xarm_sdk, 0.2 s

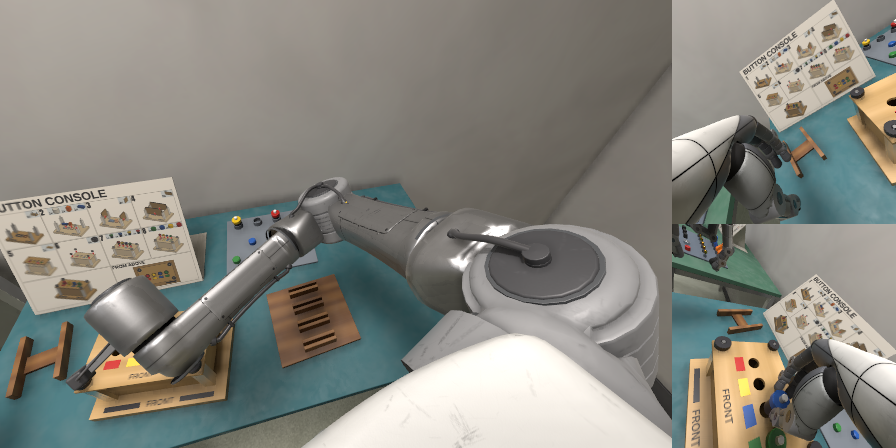R 509 102 967, 0 0 -100, 96 27 0, 20, tips 16 32 134, 26 69 135, 6 69 135, -11 46 60. L 566 402 992, 0 0 -100, -97 26 0, 44, tips 14 -20 134, 25 -80 135, 6 -81 135, -10 -43 71. Base. Head -38 47. Camera 118 -46 1516, 53 -42 -73, -62 -79 0
right.set_servo_cartesian([508.6, 102.4, 966.8, 179.9, -0.2, 105.4])
right.set_gripper_position(166)
right.move_thumb(15.6, 32.3, 133.6)
right.move_index(25.9, 68.8, 135.0)
right.move_middle(6.3, 68.9, 135.1)
right.move_ring(-10.7, 46.3, 60.1)
left.set_servo_cartesian([565.9, 402.0, 992.4, 179.9, -0.2, -105.0])
left.set_gripper_position(361)
left.move_thumb(13.6, -20.3, 134.0)
left.move_index(25.2, -80.3, 135.5)
left.move_middle(6.5, -80.8, 135.3)
left.move_ring(-10.5, -43.4, 71.2)
base.move(0.0, 0.0, 0.0)
head.move(-38.1, 47.0)

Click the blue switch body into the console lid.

right.set_servo_cartesian([508.3, 103.2, 961.9, 179.8, 0.0, 105.4])
right.set_gripper_position(48)
right.move_thumb(15.6, 56.4, 125.7)
right.move_index(23.8, 57.1, 131.3)
right.move_middle(6.0, 56.1, 130.0)
right.move_ring(-10.6, 46.1, 60.3)
left.set_servo_cartesian([565.9, 401.8, 992.4, 179.9, -0.2, -105.0])
left.move_thumb(13.5, -20.4, 134.0)
left.move_ring(-10.5, -43.4, 71.3)
head.move(-38.0, 47.0)
